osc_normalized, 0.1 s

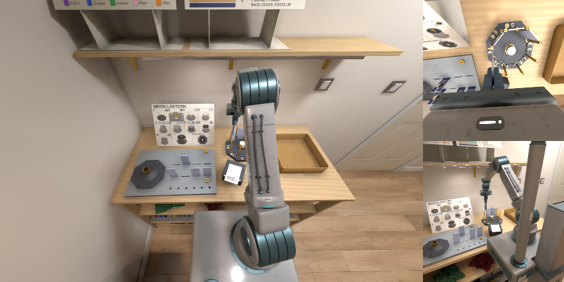R 638 6 250, 0 1 -100, -1 -100 -1, 2. Base. Head -1 49. Camera 2 149 812, 66 -1 -75, -1 -100 0

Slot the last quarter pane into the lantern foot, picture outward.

[0.001, 0.006, -0.026, 0.000, 0.000, 0.000, 1.00, 0.000, 0.000, 0.000, 0.000, 0.000]
